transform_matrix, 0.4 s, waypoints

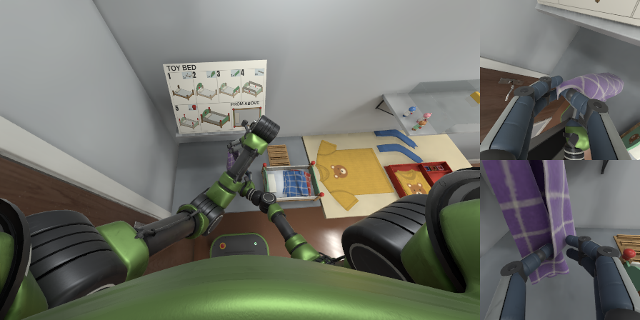R 482 -28 203, 93 20 -31, 22 -98 0, 17, tips 0 -17 146, 12 17 147, -12 17 147. L 506 8 406, 8 73 -68, 49 -63 -61, 0, tips 0 5 146, 12 -4 147, -12 -5 146. Base. Camera 97 -5 1063, 47 -3 -88, -6 -100 0
right matrix: 0.304 0.215 0.928 0.482 0.069 -0.977 0.204 -0.028 0.950 0.002 -0.312 0.203; gripper: 0.017; thumb: 0.000 -0.017 0.146; index: 0.012 0.017 0.147; middle: -0.012 0.017 0.147
left matrix: 0.870 0.487 0.080 0.506 0.283 -0.625 0.727 0.008 0.404 -0.610 -0.682 0.406; gripper: 0.000; thumb: 0.000 0.005 0.146; index: 0.012 -0.004 0.147; middle: -0.012 -0.005 0.146
base: 0.000 0.000 0.000

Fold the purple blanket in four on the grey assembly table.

right matrix: 0.304 0.215 0.928 0.480 0.069 -0.977 0.204 -0.021 0.950 0.002 -0.312 0.203; gripper: 0.003; thumb: 0.000 -0.009 0.146; index: 0.012 0.009 0.147; middle: -0.012 0.009 0.147
left thumb: 0.000 -0.013 0.137; index: 0.012 0.011 0.140; middle: -0.012 0.008 0.141
